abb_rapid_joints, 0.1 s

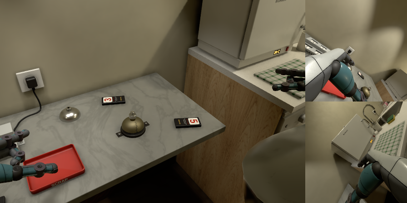R joints -35 27 82 144 45 -27 123, 370 -629 225, 97 22 -12, 21 -97 -7, 83, tips 21 -14 152, 22 125 154, 8 55 93. L joints 62 18 -2 120 71 -70 57, 706 56 206, -8 -97 -22, -99 9 -6, 84, tips 21 14 152, 22 -126 154, 8 -56 102. Torso joints 292. Camera 244 200 640, 51 -64 -58, -77 -64 2
T_ROB_R: MoveAbsJ [-34.9,26.6,81.7,143.8,45.4,-26.8,122.8], vmax, fine, tool0;
T_ROB_R: g_MoveTo 83.4;
T_ROB_R: Set_thumb [21.4,-13.7,151.9];
T_ROB_R: Set_index [22.0,125.5,154.1];
T_ROB_R: Set_middle [8.4,54.7,93.0];
T_ROB_L: MoveAbsJ [62.4,18.4,-2.2,120.4,71.3,-69.8,56.7], vmax, fine, tool0;
T_ROB_L: g_MoveTo 84.1;
T_ROB_L: Set_thumb [21.3,13.8,151.9];
T_ROB_L: Set_index [22.1,-125.7,154.1];
T_ROB_L: Set_middle [8.1,-55.8,101.8];
Set_torso [291.8];

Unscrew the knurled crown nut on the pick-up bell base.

T_ROB_R: g_MoveTo 83.2;
T_ROB_R: Set_thumb [21.2,-13.5,151.9];
T_ROB_R: Set_index [21.8,129.5,152.5];
T_ROB_R: Set_middle [8.4,54.7,92.8];
T_ROB_L: g_MoveTo 83.3;
T_ROB_L: Set_thumb [21.3,13.5,151.9];
T_ROB_L: Set_index [21.8,-129.5,152.5];
T_ROB_L: Set_middle [8.2,-53.8,93.8];
